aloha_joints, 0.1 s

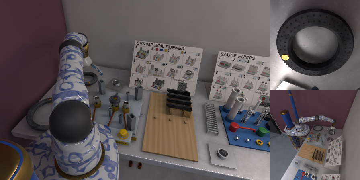R joints -27 77 -14 35 14 69 24, 662 248 39, 0 -1 -100, 100 -10 0, 142, tips 0 -97 137, 84 48 137, -85 49 136. Torso joints 572. Base. Camera -219 -205 701, 77 11 -62, 18 -98 6
[-0.467, 1.346, -0.250, 0.606, 0.251, 1.207, 0.418, 1.00, 0.000, -0.097, 0.137, 0.084, 0.048, 0.137, -0.085, 0.049, 0.136, 0.572, 0.000, 0.000, 0.000]

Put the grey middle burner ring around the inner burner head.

[-0.465, 1.380, -0.246, 0.589, 0.251, 1.186, 0.418, 1.00, 0.000, -0.095, 0.138, 0.080, 0.047, 0.139, -0.080, 0.046, 0.139, 0.572, 0.000, 0.000, 0.000]
